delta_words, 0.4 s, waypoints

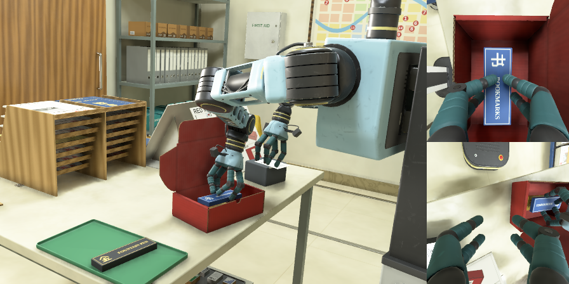R 200 381 1359, -27 93 -25, -67 -37 -64, 46, tips 19 -31 131, 19 31 131, -19 31 131, -19 -31 131. L 44 445 1197, -24 94 -24, -69 1 72, 7, tips 19 15 127, 19 -8 125, -19 -31 131, -19 30 131. Base. Camera 516, 1 23 97, 100 -5 0

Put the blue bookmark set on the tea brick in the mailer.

R right 0t500500500i500500500m500501499r500499500 L down 30 away 1 tipaway 0 open 1t500500500i500500500m500525492r500475492 B500500500
